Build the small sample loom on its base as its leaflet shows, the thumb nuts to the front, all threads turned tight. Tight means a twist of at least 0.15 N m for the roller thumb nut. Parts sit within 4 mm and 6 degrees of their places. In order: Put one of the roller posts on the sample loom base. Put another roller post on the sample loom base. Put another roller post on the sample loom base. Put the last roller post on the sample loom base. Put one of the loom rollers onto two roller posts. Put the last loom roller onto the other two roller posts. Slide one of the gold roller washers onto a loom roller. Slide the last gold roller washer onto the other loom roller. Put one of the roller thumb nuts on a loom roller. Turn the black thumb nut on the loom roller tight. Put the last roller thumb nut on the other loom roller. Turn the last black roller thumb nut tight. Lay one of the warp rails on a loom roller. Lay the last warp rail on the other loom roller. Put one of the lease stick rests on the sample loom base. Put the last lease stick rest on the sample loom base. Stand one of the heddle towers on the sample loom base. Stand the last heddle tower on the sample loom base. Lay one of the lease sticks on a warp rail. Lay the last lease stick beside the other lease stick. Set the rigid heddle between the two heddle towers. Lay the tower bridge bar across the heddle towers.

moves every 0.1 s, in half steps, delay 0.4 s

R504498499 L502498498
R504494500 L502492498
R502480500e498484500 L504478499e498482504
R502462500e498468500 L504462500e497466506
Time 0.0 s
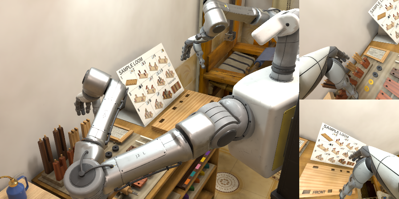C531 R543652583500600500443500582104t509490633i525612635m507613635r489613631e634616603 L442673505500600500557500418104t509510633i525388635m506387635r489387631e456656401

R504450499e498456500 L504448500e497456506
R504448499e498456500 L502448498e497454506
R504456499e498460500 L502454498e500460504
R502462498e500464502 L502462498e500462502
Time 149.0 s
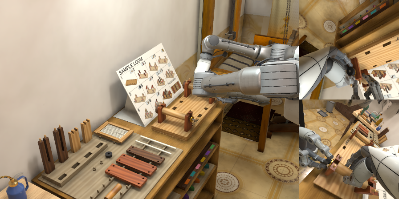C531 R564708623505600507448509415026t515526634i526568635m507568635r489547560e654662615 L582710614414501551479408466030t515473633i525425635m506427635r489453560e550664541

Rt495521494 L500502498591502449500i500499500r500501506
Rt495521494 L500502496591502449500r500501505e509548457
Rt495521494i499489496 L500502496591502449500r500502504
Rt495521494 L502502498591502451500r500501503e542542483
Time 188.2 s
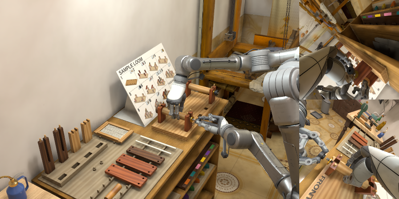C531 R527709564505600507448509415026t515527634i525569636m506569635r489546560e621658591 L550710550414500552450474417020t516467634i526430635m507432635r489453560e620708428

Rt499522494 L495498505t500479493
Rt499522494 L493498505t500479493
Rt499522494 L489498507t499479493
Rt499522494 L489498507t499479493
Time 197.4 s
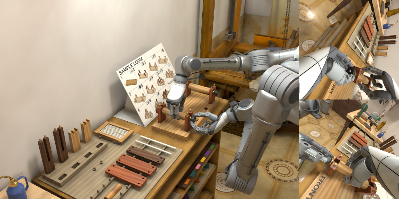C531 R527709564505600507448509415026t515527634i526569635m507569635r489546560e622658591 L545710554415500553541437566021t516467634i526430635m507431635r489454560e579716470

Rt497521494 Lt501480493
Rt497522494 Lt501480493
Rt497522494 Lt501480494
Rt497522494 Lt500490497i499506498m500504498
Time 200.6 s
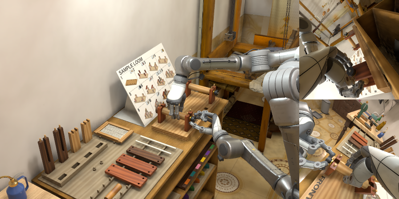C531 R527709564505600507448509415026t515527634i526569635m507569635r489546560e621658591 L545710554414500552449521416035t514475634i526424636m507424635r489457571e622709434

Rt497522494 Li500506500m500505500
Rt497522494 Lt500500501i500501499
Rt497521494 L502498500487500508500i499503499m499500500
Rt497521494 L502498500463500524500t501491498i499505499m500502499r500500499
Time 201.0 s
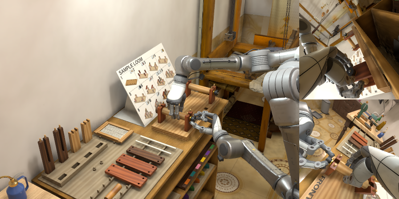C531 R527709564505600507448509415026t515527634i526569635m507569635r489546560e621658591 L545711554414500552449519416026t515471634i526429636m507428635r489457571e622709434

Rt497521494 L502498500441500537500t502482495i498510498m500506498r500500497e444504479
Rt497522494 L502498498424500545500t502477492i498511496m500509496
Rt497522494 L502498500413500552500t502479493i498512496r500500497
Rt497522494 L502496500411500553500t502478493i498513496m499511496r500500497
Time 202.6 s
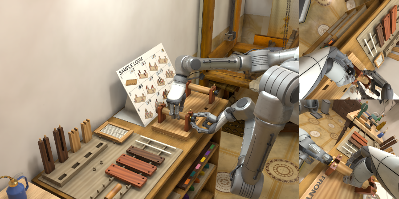C531 R527709564505600507448509415026t515527634i526569635m507569635r489546560e622658591 L545710554415500553522409535021t515469634i526432636m507432635r489455561e580716463

Rt497522494 L504500500450500532500t502478493e522504499
Rt497522494 L504500500478500515500t502478493
Rt497522494 Lt502478493
Rt497522494i498490497 Lt502478493
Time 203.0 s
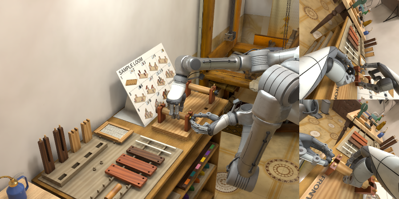C531 R527709564505600507448509415026t515526634i526568635m507569635r489546560e622658591 L545710554415500552549468581021t515469634i526432636m507432635r489453560e582716471

Rt497522494 Lt502478493
Rt497522494 L502498500498500500500t501489497i499506498m500505498
Rt497522494 L502498500498500502500t500501500i500501500m500501500
Rt497522494 L504498500513500494500i500499500m500499500
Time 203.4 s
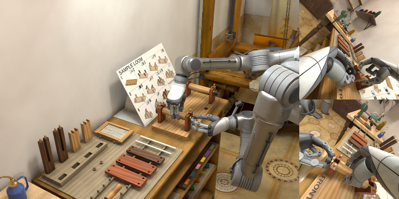C531 R527709564505600507448509415026t515526634i526568635m507569635r489546560e622658591 L545710554414500552551487585021t515469634i526432636m507432635r489453560e583716470

Rt497522494 L504498500539500477500
Rt497522494 L504498500563500462500t500500499i500499500m500499500
Rt497522494 L504498500578500453500t500501500i500499500
Rt497522494 L502498498585500448500t499505500i499495500m500496500
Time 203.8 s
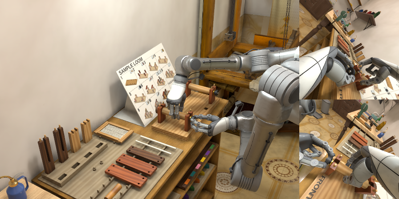C531 R527709564505600507448509415026t515526634i526568635m507569635r489546560e622658591 L545710554414500552551484584024t515471634i526431636m507431635r489453560e584716470

Rt497522494 L502498498587502446500i499492499m500494499r500502505
Rt497522494 L502498498589502447500t499503500m500494499r500503507e510500453
Rt497522494 L502496498589500447500i500498499m500497500r500503507e449496443
Rt497522494 L500498496587500446500i500501500r500501506e430490429
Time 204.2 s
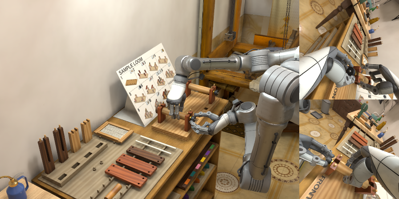C531 R527709564505600507448509415026t515526634i526569635m507569635r489546560e621658591 L545710554414500551536429560028t515472634i526428636m507428636r489453560e593717467

Rt497522494 L500500498587502446500r500500504
Rt497522494 L502500498587502446500m500501500
Rt497522494 L504498497589502449500t500499500
Rt497522494 L502498496589504449500r500500501e544478405
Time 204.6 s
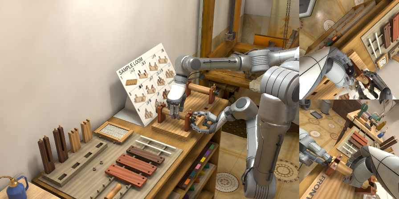C531 R527709564505600507448509415026t515526634i525569635m507569635r489546560e621658591 L545710554414500551501400500036t514475634i526423635m507423635r489457568e588717455

Rt496522494 L502500496589504449500
Rt496522494 L502500496589504449500
Rt496522494 L502502498589502449500
Rt496522494 L504502499585502452500
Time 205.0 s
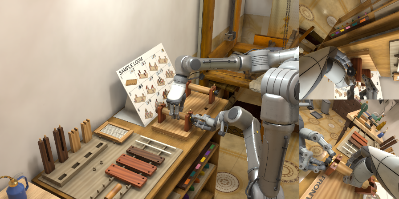C531 R527709564505600507448509415026t515526634i525569635m507569635r489546560e622658591 L545710554414500550469421447035t514475634i525424635m507424635r489456571e591714441

Rt496522494 L502502496573502461500
Rt496522494 L500502496552500474500
Rt496522494 L500502498524500489500
Rt496522494
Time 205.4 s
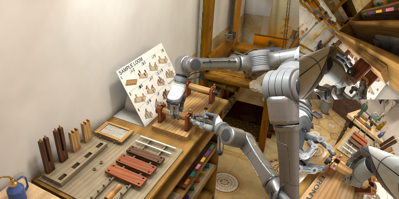C531 R527709564505600507448509415026t515526634i525569635m507569635r489546560e621658591 L545710554414501552448494415034t514474634i525424635m507424635r489456571e616710431

Rt496522494 L502500500500500500500
Rt496522494
Rt496522494
Rt496522494 Lt500497500i500503500m500503500
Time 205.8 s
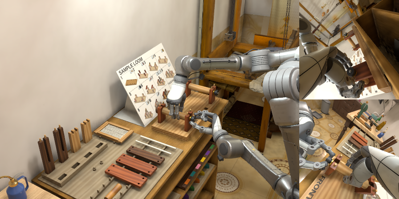C531 R527709564505600507448509415026t515526634i525569635m507569635r489546560e621658591 L545710554415500552449520416034t514474634i525424635m507424635r489456571e622709434

Rt496522494 L502500498t501496500i500504500m500504500
Rt496522494 L502500498498500502500i500505500m500504500
Rt496522494i499490497 Lt501496500i500505500m500505500
Rt496522494 Li500505500m500505500
Rt496522494 Lt500499500i500502500m500505500
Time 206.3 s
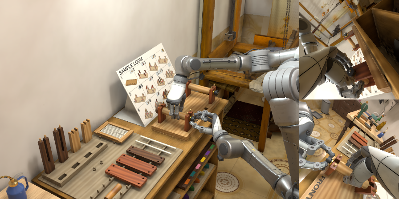C531 R527709564505600507448509415026t515526634i525569635m507569635r489546560e621658591 L545711554414500552449520416030t515472634i525426635m507426635r489456571e622709434

Rt496522494 L502498500487500508500t500494499i500503499m500502499r500500499
Rt496522494 L502498500465500522500t501485496i499506498m499505497r500500497
Rt496522494 L502498500441502535500t502478493i499509497m499508496e435506474
Rt496522494 L502498498424502545500t502480493r500500497
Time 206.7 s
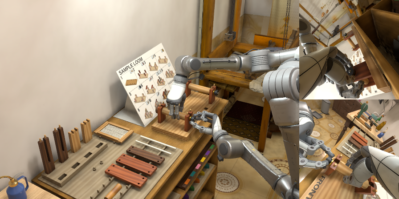C531 R527709564505600507448509415026t515526634i526569635m507569635r489546560e621658591 L545711554415500552449519416024t515470634i526430636m507430636r489456571e622709434

Rt496522494 L502496500413500552500t502480494i498511497m500510497r500500497
Rt496522494 L502496500411498553500t501481494r500500497
Rt496522494 L502496500411500553500t501481494r500500497e394518557
Rt496522494 L502496500411500553500t501480494r500499497
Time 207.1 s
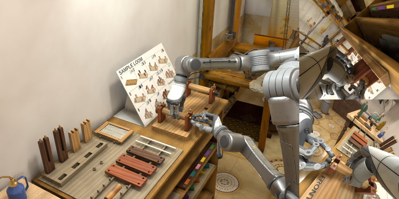C531 R527709564505600507448509415026t515526634i526569635m507569635r489546560e621658591 L545711554415500553449474418021t516468634i526431635m506430635r489456568e610710430

Rt496522494 L504496502411500553500t501480494r500499497
Rt496522494 L504498502411498553500t501480494r500499497e465518604
Rt496522494 L504498502413498554500t501480494r500499497
Rt496522494 L504498502413498554500t501480494
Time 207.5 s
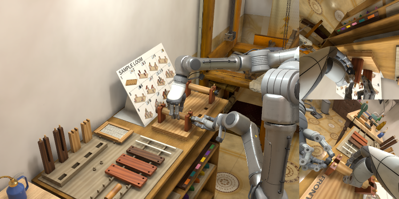C531 R527709564505600507448509415026t515526634i526569635m507569635r489546560e622658591 L545710554415500553473414456020t516468634i526432635m506431635r489456565e588714439

Rt496522494 L503498504411498553500t501480494r500499499
Rt496522494 L503498504410498555500t501480493r500499499e474498577
Rt496522494 L504498502410498555500t501480493e495498560
Rt496522494 L504498502412498556500t501480493e515502540
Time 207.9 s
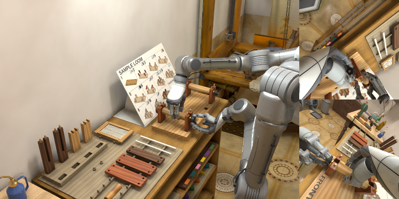C531 R527709564505600507448509415026t515526634i526569635m507569635r489546560e622658591 L545710554415500553512402518021t516468634i526432635m506431635r489455561e581716458

Rt496522494 L504500502419498550500t501480494e530504522
Rt496522494 L504500500428498545500t500480494e527504509
Rt496522494 L504500500450500532500t500480494e518502500
Rt496522494 L504500500476500515500t500480494
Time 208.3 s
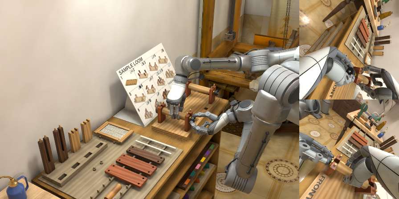C531 R527709564505600507448509415026t515526634i526569635m507569635r489546560e622658591 L545710554415500553544445571020t516468634i526432635m506431635r489454560e578716470

Rt496522494 L502500500t500480494
Rt496522494 Lt500480494
Rt496522494 Lt500482494i499508497m501508496
Rt496522494 Lt500491498i499504499m500504499
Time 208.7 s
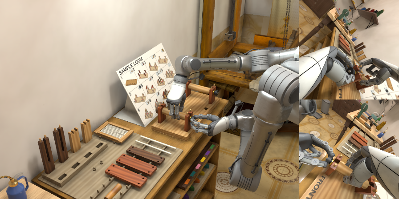C531 R527709564505600507448509415026t515526634i526569635m507569635r489546560e622658591 L545710554414501552551486585020t516468634i526432635m506431635r489454560e582716471

Rt496522494 L502500500500502502500t500499500i499500500m499500500
Rt496522494 L502500500513502494500t500501500i499500500m499500500
Rt496522494 L502500500539500477500i500499500m500499500
Rt496522494 L504500500563500462500t500501500
Rt496522494 L504498500579500451500i500499500m500498500
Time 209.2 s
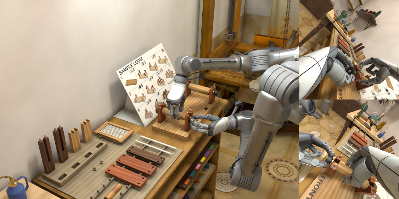C531 R527709564505600507448509415026t515526634i526569635m507569635r489546560e622658591 L545710554414500552551486585021t515468634i526431635m506431635r489454560e582716470

Rt496522494 L502496498585500448500t499504500i500495500m500495500r500500501
Rt496522494 L502496498587500446500t499505500i500494500m500495500r500502505
Rt496522494 L502496498589500447500t499504500m501496500r500503507e510500455
Rt496522494 L502496498589500447500t500501500i500498500r500503507e449494441
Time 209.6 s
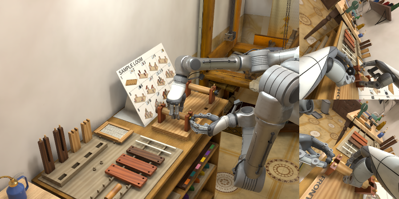C531 R527709564505600507448509415026t515526634i526569635m507569635r489546560e621658591 L545711554415500552545450574025t515471634i526429636m506430635r489454560e590717468

Rt496522494 L500498496587502446500r500501506e430490427
Rt496522494 L500500498587502446500i500501500r500500504
Rt496522494 L502498498587502446500
Rt496522494 L504498499589502447500r500500502
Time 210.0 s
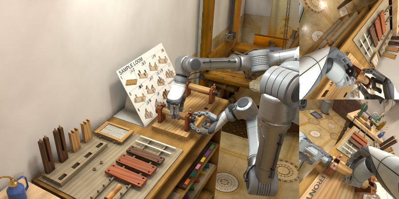C531 R527709564505600507448509415026t515526634i526569635m507569635r489546560e621658591 L545710554414499551515404524035t514475634i526423636m506424635r489456566e591717459

Rt496522494 L504498497589504447500r500500501e546478405
Rt496522494 L502498496589504447500
Rt496522494 L502498496589502449500
Rt496522494 L504500499589502449500
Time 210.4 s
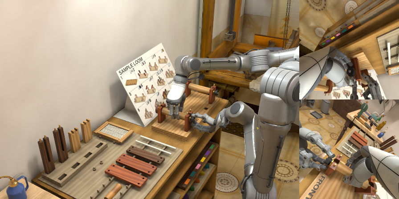C531 R527709564505600507448509415026t515526634i526569635m507569635r489546560e622658591 L545710554414500551477411461034t514475634i526424636m507424635r489457570e590714441

Rt496522494 L504502499584502454500
Rt496522494 L502502496573500461500
Rt496522494 L500502496552500472500
Rt495522494m499490496 L500500498526500487500
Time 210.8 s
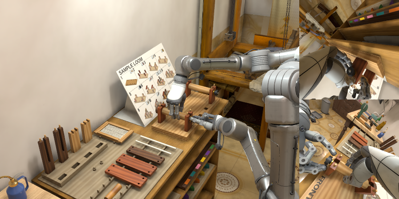C531 R527709564505600507448509415026t515526634i526569635m507569635r489546560e622658591 L545710554414502551451468419034t514475634i526424636m507424635r489457571e609711430

Rt495522494
Rt495522494
Rt495522494 L504500500
Rt495522494 L504500500498500502500t501496500i500504500m500504500
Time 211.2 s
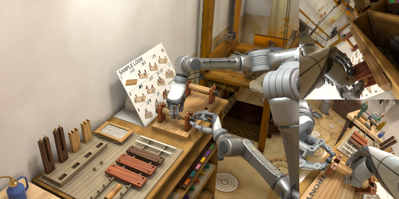C531 R527709564505600507448509415026t515526634i526569635m507569635r489546560e621658591 L545710554415500552449520416034t514475634i526424636m507424635r489457571e622710434

Rt495522494 L504498500496500503500t501495500i500506500m500505500
Rt495522494 Lt501495500i500506500m500505500
Rt495522494 L504498500t501496500i500506500m500505500
Rt495522494 Lt501496500i500501500m500505500
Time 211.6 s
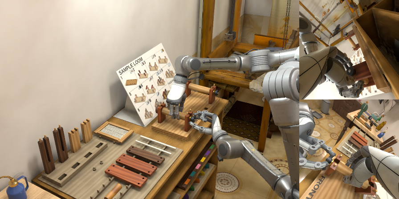C531 R527709564505600507448509415026t515526634i526569635m507569635r489546560e621658591 L545711554415500552449521417034t514475634i526424636m507424635r489457571e622710434

Rt495522494 Lt500501500m500503500
Rt495522494 L502498500487500508500t501492498i499505498m500503498r500500499
Rt495522494 L502498500463500522500t501484495i498510497m500506496r500500497
Rt495522494 L502498500439500537500t502482495m500507497e438504478
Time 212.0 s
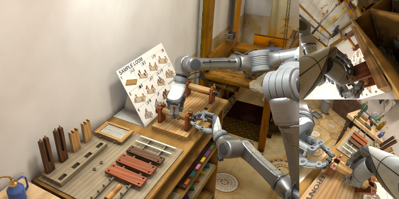C531 R527709564505600507448509415026t515526634i526569635m506569635r489546560e621658591 L545711554415500552449519416024t515470634i526430636m507430636r489457571e622710434

Rt495522494 L502498500424500547500t502481494i499509497m500507497r500500497
Rt495522494 L502498500415502552500t502480494i499510497m500508497r500500497e387512500
Rt495522494 L502496498411500553500t502479493i498511497m500509496r500500497
Rt495522494 L502496500411500553500t502479493i498510497r500500497
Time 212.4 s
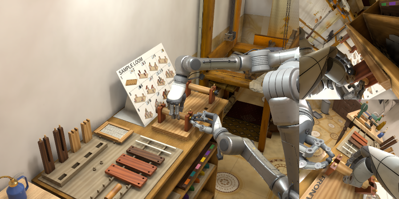C531 R527709564505600507448509415026t515526634i526569635m506569635r489546560e621658591 L545711554414500552448490415022t515469634i526431635m507431635r489457569e615710431

Rt495522494 L502496502411500553500t502480494r500499497e425520583
Rt495522494 L504496502411498553500t501480494i498511497r500499497
Rt495522494 L506498503413498554500t501480494r500499497
Rt495522494 L504498502411498553500t501480494
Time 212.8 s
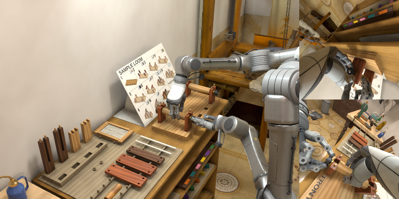C531 R527709564505600507448509415026t515526634i526569635m506569635r489546560e622658591 L545711554415499553466425444021t515468634i526432635m507431635r489457565e592713435

Rt495522494 L504496502411498553500t501480494r500499498
Rt495522494 L504498502411498553500t501480494
Rt495522494 L504498502413498554500t501480494r500498499
Rt495522494 L504498502413498554500t501480494e480496562
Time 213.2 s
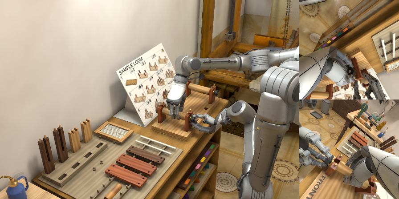C531 R527709564505600507448509415026t515526634i526569635m506569635r489546560e622658591 L545710554415499553503400503021t515468634i526432636m507431635r489455562e583716454

Rt495522494 L502498502412498556500t501480494e515502540
Rt495522494 L504500502417498552500t501480494e532506522
Rt495522494 L506500501428500545500t501480494e533506506
Rt495522494 L504500500450500530500t501480494e526504499
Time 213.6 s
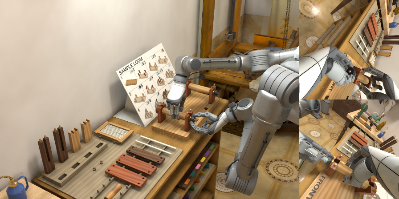C531 R527709564505600507448509415026t515526634i526569635m506569635r489546560e622658591 L545710554415500553538431561021t515468634i526432636m507431635r489454560e576715469

Rt495522494 L504500500476500515500t501480494m499509497
Rt495522494 Lt501480494
Rt495522494 Lt501480494
Rt494522494 Lt501480493
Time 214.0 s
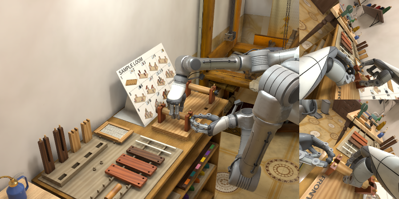C531 R527709564505600507448509415026t515526634i526569635m506569635r489546560e622658591 L545710554415501552551481584021t515468634i526432636m507431635r489453560e581716471

Rt494522494 Lt500490497i499506498m500505498
Rt494522494 Lt500501500i500501500m501500500
Rt494522494 L502498500513500494500i500499500m500499500
Rt494522494 L504498502537500476500
Rt494522494 L504498502563500462500t500500499i500499500m500499500
Rt494522494 L504498500579500451500t500501500m500499500
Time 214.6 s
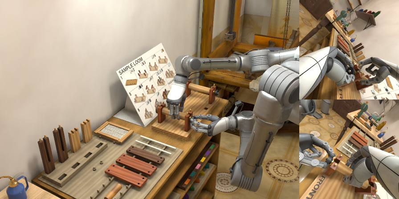C531 R527709564505600507448509415026t515526634i526569635m506569635r489546560e622658591 L545710554415500552552487585021t516468634i526431636m506431635r489453560e583716471

Rt494522494 L502498498585500448500t499505500i499496500m500495500
Rt494522494 L502498496589500447500t499506500i499493499m500494499r500502505
Rt494522494 L502496496589500447500t499504500m500496500r500503507e510500455
Rt494522494 L502496498589500447500t500501500i500498499r500503507e449496443
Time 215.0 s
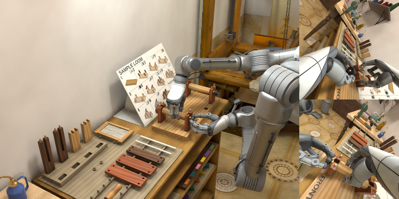C531 R527709564505600507448509415026t515526634i526569635m506569635r489546560e621658591 L545710555415500552545451575025t515470634i527429636m506429636r489453560e590717469

Rt494522494 L500498498587500446500i500501500r500501506e430490429
Rt494522494 L500500498587502446500r500500504
Rt494522494 L502498496587502446500
Rt494522494m500490496 L504498497589502447500
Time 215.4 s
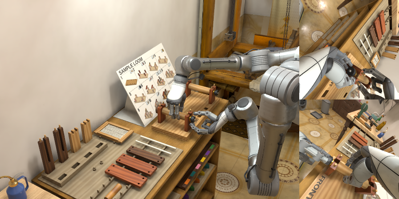C531 R527709564505600507448509415026t515526634i526569635m506569635r489546560e621658591 L545710555414500552515404525036t514475634i526423635m506424635r489456566e592717459

Rt494522494 L502498498589502449500r500500501e546480409
Rt494522494 L500500498589504449500
Rt494522494 L502500496589504449500e595482449
Rt494522494 L504500497589502449500
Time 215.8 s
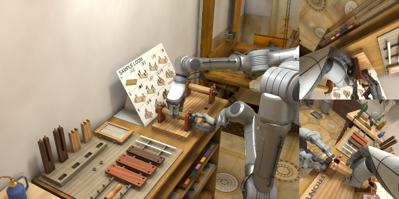C531 R527709564505600507448509415026t515526634i526569635m506569635r489546560e622658591 L545710554414501551477411461035t514475634i526424635m506424636r489456571e591714441

Rt494522494 L504500497585500452500
Rt494522494 L502502498573500461500
Rt494522494 L500502496552500472500
Rt494522494 L500502498526500489500
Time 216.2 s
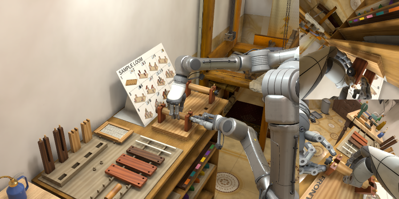C531 R527709564506600507448509415026t515526634i526569635m507569635r489546560e622658591 L545710554414501552451467419035t514475634i526424635m506424636r489456571e611711431

Rt494522494 L500502498506500499500
Rt494522494 L502500500
Rt494522494
Rt494522494 Lt500497500i500503500m501504500
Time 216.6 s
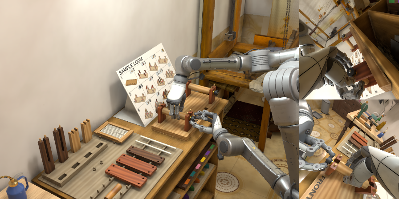C531 R527709564505600507448509415026t515526634i526569635m507569635r489546560e621658591 L545710554414500552449520416035t514475634i526424635m506424636r489456571e622709434

Rt494522494 Lt501496500i500504500m501505500
Rt494522494 L502498500498500502500i500504500m500505500
Rt494522494 Lt501497500i500505500m500506500
Rt494522494 Lt500497500i500505500m500506499
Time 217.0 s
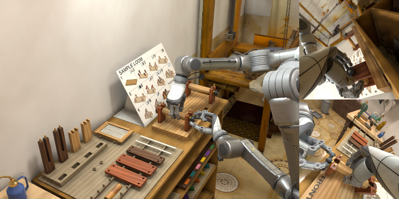C531 R527709564505600507448509415026t515526634i526569635m507569635r489546560e621658591 L545711554414500552449520416034t515474634i526425635m506424636r489456571e622710434

Rt494522494 Li500505500m500501499
Rt494522494 L502498498487500506500i500501500m500502499
Rt494522494 L502498498463500522500t501489497i499504498m499506497r500500498
Rt494522494 L502498500441502537500t501485496i499506498m499508497r500500497e438506478
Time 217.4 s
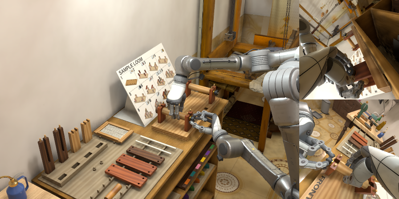C531 R527709564505600507448509415026t515526634i526569635m507569635r489546560e621658591 L545711554414500552449519416024t515471634i526430635m507430636r489456571e622710434

Rt494522494 L502496500424502547500t501484495i499507498m500509497r500500497
Rt494522494 L502496500415500552500t501483495i499508498m500509497r500500497
Rt494522494 L502496500413500554500t501481494i498509497m500510496r500500497
Rt494522494 L502496500411500553500t501481494r500500497e398518558
